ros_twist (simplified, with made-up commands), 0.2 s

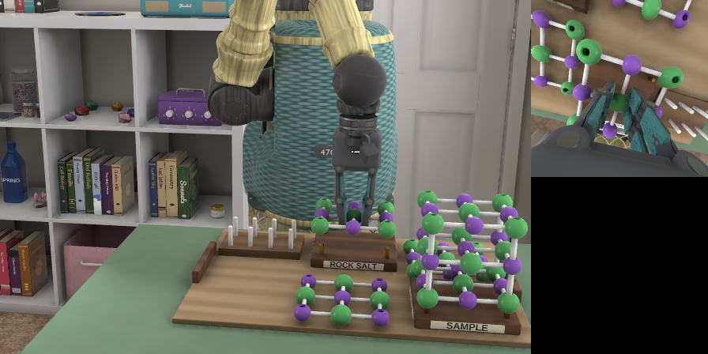R 662 16 89, 1 0 -100, -13 -99 0, 24. Camera 1872 -120 490, -96 -1 -27, -2 100 1

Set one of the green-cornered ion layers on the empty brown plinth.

twist: {linear: {x: -0.019, y: 0.021, z: -0.021}, angular: {x: 0.00, y: 0.00, z: 0.00}}
gripper: {position: 0.000}
